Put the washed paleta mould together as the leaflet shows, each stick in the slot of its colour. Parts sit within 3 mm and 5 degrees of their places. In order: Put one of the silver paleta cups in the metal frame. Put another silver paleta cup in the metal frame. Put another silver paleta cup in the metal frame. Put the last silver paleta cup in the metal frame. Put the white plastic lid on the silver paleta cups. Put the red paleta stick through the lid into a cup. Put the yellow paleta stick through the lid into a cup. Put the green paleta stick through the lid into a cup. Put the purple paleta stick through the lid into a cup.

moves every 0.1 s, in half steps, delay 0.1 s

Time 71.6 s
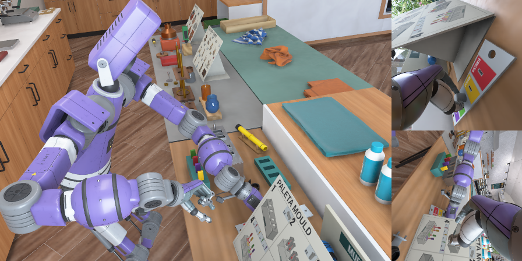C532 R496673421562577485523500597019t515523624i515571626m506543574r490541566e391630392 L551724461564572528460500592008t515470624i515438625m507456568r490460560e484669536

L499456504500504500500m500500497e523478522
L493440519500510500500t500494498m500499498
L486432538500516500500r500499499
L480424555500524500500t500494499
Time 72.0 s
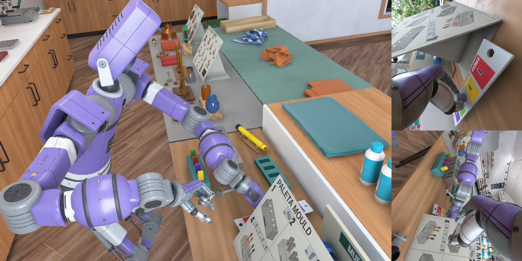C532 R496673421562577485523500597019t515523624i515571626m506543574r490541566e391630392 L550716462565572525463500593008t516470624i515438625m507456565r490459558e488665542

L475418568501532502500i501506499r500499500
L470420577501536502500
L467424580500538500500e515444628
L468434578500540500500
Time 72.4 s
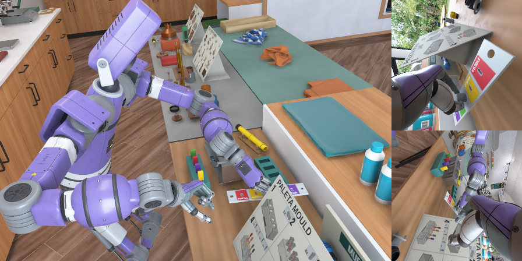C532 R496673421562577485523500597019t515523624i515571626m506543574r490541566e391630392 L545700475569572511484500599009t515470624i515438626m507455564r490458557e494659567

L469438581500540502500
L469450581501538502500
L471454581500538502500
L471460581500540502500
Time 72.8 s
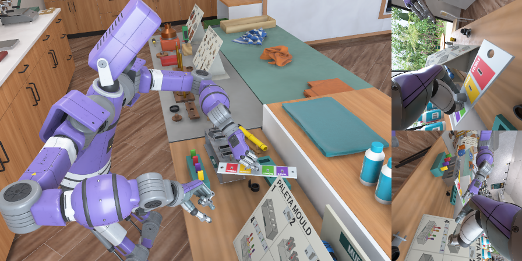C532 R496673421562577485523500597019t515523624i515571626m506543574r490541566e391630392 L538687491569572491513500599009t516470624i516438626m507455564r490458557e493646591

L471464581501540502500
L471470581500540502500
L471474581500538502500
L472480578500538500500
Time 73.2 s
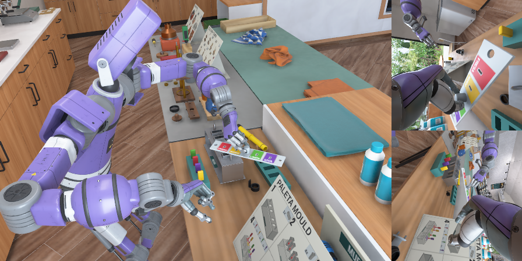C532 R496673421562577485523500597019t515523624i515571626m506543574r490541566e391629392 L531680508563572472541499591009t515470624i516438626m507455564r490458557e484634611

L472486578500540500500
L474494580500540502500
L474498580500540502500
L474504580498540500500
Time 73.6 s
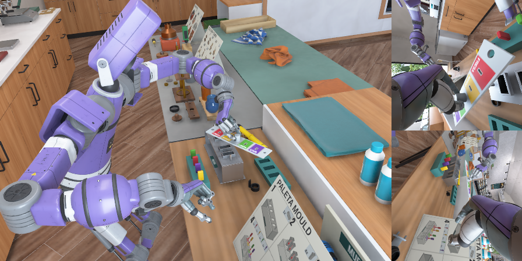C532 R496673421562577485523500597019t515523624i515571626m506543574r490541566e391630392 L524677525553572455565499576009t516470624i516438626m507455564r490458557e474635622

L474512580498540500500
L474520578500540502500e480496515
L474530578500538500500
L475540572500536500500
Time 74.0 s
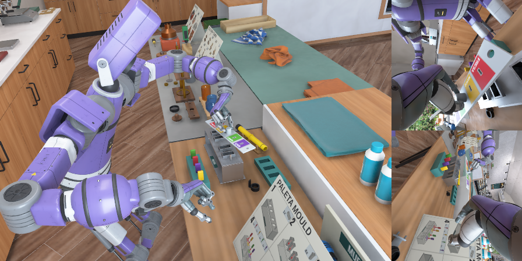C532 R496673421562577485523500597019t515523624i515571626m506543574r490541566e391630392 L518679541537572441585500553009t516470624i516438626m507455564r490458557e467635627

L477548564502532500500
L487546542502522500500
L495538521
L498520508502504500500
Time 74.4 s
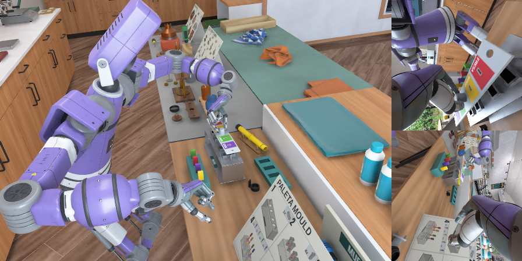C532 R496673421562577485523500597019t515523624i515571626m506543574r490541566e391630392 L512688554523572434594500533009t516470624i516438626m507455564r490458557e465637628

hold
L500500500500500500500
hold
L502502500
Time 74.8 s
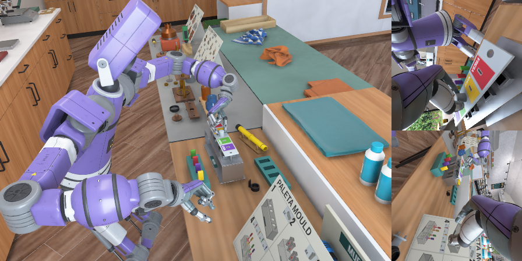C532 R496673421562577485523500597019t515523624i515571626m506543574r490541566e391630392 L512691555522572434595500531009t516470624i516438626m507455564r490458557e466637628

L502510500498502500500
L502518500
L502520500498500501500
L500516500
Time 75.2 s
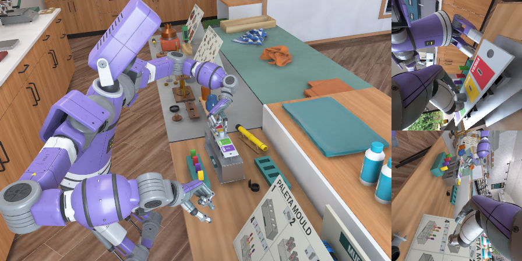C532 R496673421562577485523500597019t515523624i515571626m506543574r490541566e391630392 L512692555522571433595500531009t516470624i516438626m507455564r490458557e466638627

L500508500500500500500
hold
hold
L500508500
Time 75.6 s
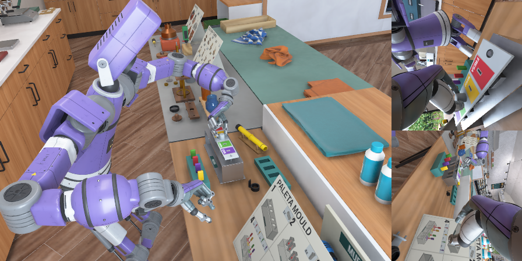C532 R496673421562577485523500597019t515523624i515571626m506543574r490541566e391630392 L513695555521571433595500531009t516470624i516438626m507455564r490458557e466639627

L500514500t500496499i500505499m500500501r500500501
L500512500t500499500i500502500r500500501
Lt500501500i500499500m500500499r500500499
Lt500501500i500499500m500500499r500500499
